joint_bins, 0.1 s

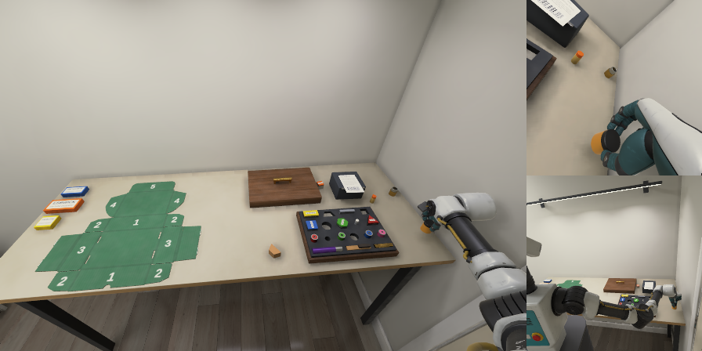R joints 11 57 61 43 -48 4, 401 -728 81, -8 -15 -98, 89 -45 0, 29, tips 15 25 124, 23 69 125, 6 68 126, -10 41 57, -21 41 52. Torso joints 442. Base. Camera 75 -29 706, 75 -19 -63, -25 -97 0

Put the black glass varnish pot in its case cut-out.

119 131 145 129 126 135 37 128 128 128 128 128 128 128 128 128 128 128 128 128 128 128 128 128 128 128
